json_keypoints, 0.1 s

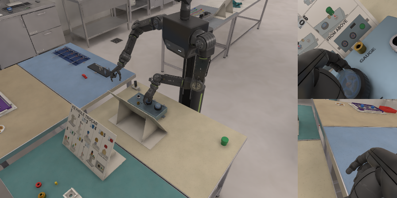R 439 -332 160, 22 41 -88, 88 -47 0, 32, tips 13 8 104, 13 70 105, 5 37 62, -8 34 55, -18 33 50. L 327 -44 70, 0 0 -100, -99 -16 0, 55, tips 13 -6 104, 20 -73 105, 5 -73 106, -8 -34 55, -18 -32 50. Base. Camera 1054 987 1154, -44 -62 -64, -81 59 -2
{"right": {"points": [413.2, -381.5, 266.3, 416.4, -319.7, 160.2, 462.6, -344.3, 160.2], "thumb": [13.1, 8.5, 104.3], "index": [12.6, 70.0, 105.4], "middle": [5.4, 36.8, 62.0], "ring": [-8.1, 34.2, 55.2], "little": [-18.3, 32.6, 49.7]}, "left": {"points": [327.3, -44.0, 189.9, 289.8, -49.9, 70.1, 363.6, -37.9, 69.8], "thumb": [12.8, -5.8, 104.4], "index": [20.3, -73.0, 105.1], "middle": [4.9, -73.3, 105.6], "ring": [-8.0, -33.7, 55.4], "little": [-17.8, -32.4, 50.1]}, "base": [0.0, 0.0, 0.000]}

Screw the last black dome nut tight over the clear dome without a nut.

{"right": {"points": [413.2, -381.2, 266.4, 416.3, -319.4, 160.3, 462.5, -344.0, 160.3], "thumb": [13.1, 8.1, 104.4], "index": [12.6, 70.6, 105.4], "middle": [5.4, 36.8, 62.1], "ring": [-8.2, 34.2, 55.3], "little": [-18.1, 32.9, 49.2]}, "left": {"points": [326.7, -43.8, 190.4, 297.2, -44.9, 70.6, 354.9, -42.1, 70.3], "thumb": [13.7, -24.8, 103.4], "index": [19.3, -62.0, 105.1], "middle": [4.9, -64.3, 104.6], "ring": [-8.1, -33.6, 53.4], "little": [-16.8, -32.4, 48.1]}, "base": [0.0, 0.1, 0.000]}
